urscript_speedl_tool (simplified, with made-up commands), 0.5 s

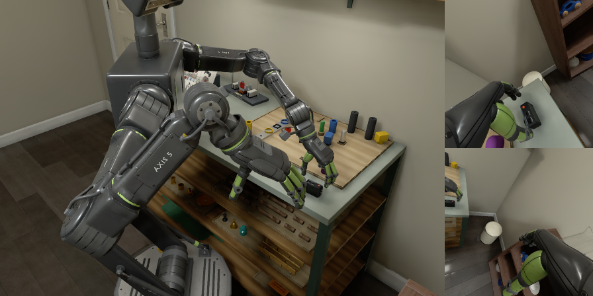R 76 443 511, 0 100 0, 100 0 -1, 96, tips 15 -12 123, 21 106 124, 4 106 125, -13 107 122, -28 104 102. L 302 732 929, -1 100 0, -75 -1 66, 73, tips 15 -3 125, 23 -91 126, 6 -90 125, -10 -40 66, -21 -39 60. Base. Camera 801, -1 55 84, 100 1 0

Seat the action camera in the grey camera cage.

right: speedl(in_tool([0.000, 0.000, 0.000, 0.00, 0.00, 0.00]), a=5)
right: rq_move(0)
right: set_thumb([0.000, 0.000, 0.000])
right: set_index([0.000, 0.000, 0.000])
right: set_middle([0.000, 0.000, 0.000])
right: set_ring([0.000, 0.000, 0.000])
right: set_little([0.000, 0.000, 0.000])
left: speedl(in_tool([0.006, 0.007, 0.053, 0.01, 0.00, 0.00]), a=5)
left: rq_move(89)
left: set_thumb([0.000, -0.013, 0.000])
left: set_index([0.000, 0.014, 0.000])
left: set_middle([0.000, 0.018, 0.000])
left: set_ring([0.000, 0.000, 0.000])
left: set_little([0.000, 0.000, 0.000])
set_base([0.000, 0.000, 0.000])
